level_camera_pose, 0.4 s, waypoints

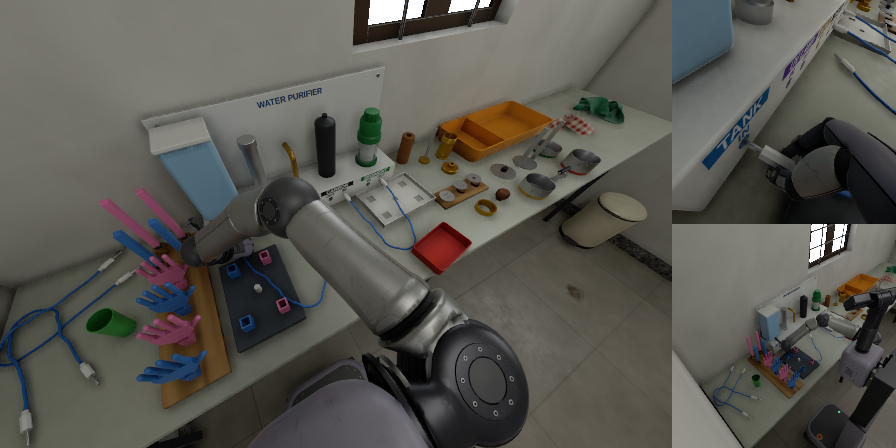R -297 597 353, -44 85 30, 85 28 45, 0, tips 13 36 102, 15 44 104, 5 37 54, -8 35 49. Base. Head -29 53. Camera 623, 0 80 60, 100 0 0
R426649338456585530585528545000t500500500i500500500m500500500r500500500 B500500500 E500500

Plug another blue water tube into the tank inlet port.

R424649341456585530585528546000t506533477i507467475m500501499r500501499 E499500
